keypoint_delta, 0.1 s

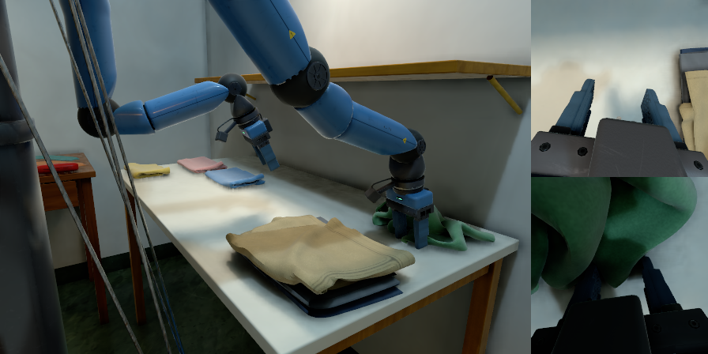R 341 335 744, 18 98 7, 38 0 -92, 51. L 10 195 932, 42 89 17, 31 4 -95, 60. Base. Camera 350, 0 25 97, 100 0 0

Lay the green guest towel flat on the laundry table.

R500500500503501493497501507 L500500500 B500500500
